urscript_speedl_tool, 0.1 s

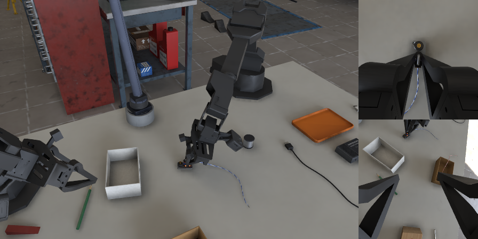R -190 444 389, 58 75 31, 69 -26 -67, 66. L 27 640 611, -33 94 2, -1 -3 100, 10. Camera 1482, 0 62 78, 100 0 0

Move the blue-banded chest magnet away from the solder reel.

speedl(in_tool([0.000, 0.000, 0.000, 0.00, 0.00, 0.00]), a=5) # right
rq_move(0) # right
speedl(in_tool([-0.002, -0.001, 0.007, 0.00, 0.00, 0.00]), a=5) # left
rq_move(158) # left
